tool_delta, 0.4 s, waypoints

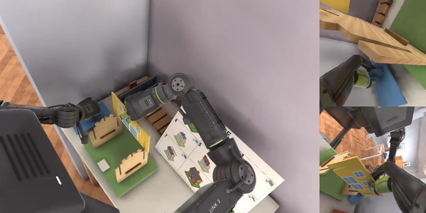R -46 708 465, -39 86 34, -78 -12 -61, 2, tips 15 39 124, 23 54 125, 6 56 124, -10 43 56, -22 42 51. L -236 917 601, -30 87 40, -79 0 -61, 7, tips 15 -36 125, 24 -58 125, 6 -59 125, -10 -43 56, -22 -42 51. Base. Camera 1744, 6 81 58, 100 -7 0

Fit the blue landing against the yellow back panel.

R531493552500500501499t501512496i499493497m500496498r500500500l500500500 L500500499500500500493t503486496i498509497m500505498r500500500l500500500
